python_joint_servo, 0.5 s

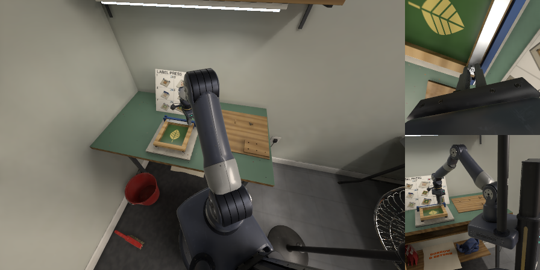R joints 8 55 65 0 59 -98, 612 -73 75, 0 1 -100, 100 0 0, 14. Torso joints 510. Base. Camera 10 120 729, 56 -27 -79, -44 -90 0
arm.servo_j([0.134, 0.967, 1.140, 0.006, 1.035, -1.710])
arm.gripper.move(0.014)
torso.move(0.510)
base.move(0.000, 0.000, 0.000)

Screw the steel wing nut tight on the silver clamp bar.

arm.servo_j([0.134, 0.967, 1.139, 0.006, 1.037, -0.509])
arm.gripper.move(0.011)
